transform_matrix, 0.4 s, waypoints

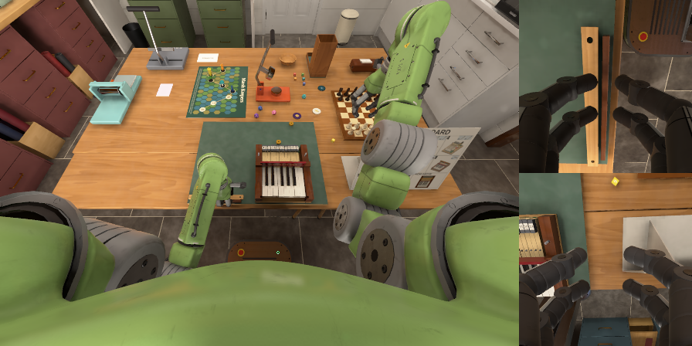R 580 -377 1103, 0 0 -100, 0 -100 0, 34, tips 18 -25 147, 18 25 147, -18 25 147, -18 -25 147. L 334 137 866, 0 0 -100, -100 1 0, 16, tips 18 16 147, 18 -16 146, -18 -16 147, -18 16 146. Base. Head 0 63. Camera 96 -1 1561, 45 0 -89, 0 -100 0
right matrix: 1.000 -0.005 0.004 0.580 -0.005 -1.000 -0.001 -0.377 0.004 0.001 -1.000 1.103; gripper: 0.034; thumb: 0.018 -0.025 0.147; index: 0.018 0.025 0.147; middle: -0.018 0.025 0.147; ring: -0.018 -0.025 0.147
left matrix: -0.005 -1.000 0.002 0.334 -1.000 0.005 0.002 0.137 -0.002 -0.002 -1.000 0.866; gripper: 0.016; thumb: 0.018 0.016 0.147; index: 0.018 -0.016 0.146; middle: -0.018 -0.016 0.147; ring: -0.018 0.016 0.146
base: 0.000 0.000 0.000
head: 0.000 1.101

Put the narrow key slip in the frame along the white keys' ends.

right matrix: 1.000 -0.005 0.003 0.581 -0.005 -1.000 0.000 -0.377 0.003 0.000 -1.000 1.103
left matrix: -0.005 -1.000 0.001 0.335 -1.000 0.005 0.002 0.138 -0.002 -0.001 -1.000 0.822; thumb: 0.018 0.015 0.147
head: 0.000 1.098
